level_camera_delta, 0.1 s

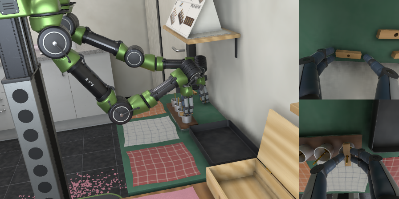R 116 612 1345, -2 100 1, 22 1 -98, 12, tips 0 -20 145, 12 10 146, -12 9 146. L 239 677 1652, 13 99 1, -12 1 99, 71, tips 0 45 146, 12 -44 146, -12 -44 147. Base. Camera 695, -4 37 93, 100 10 0

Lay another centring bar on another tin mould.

R501501500500500500488t500504499i500497499m500496498 L498505499501500500501t500499500i500499501m500502500 B500500500
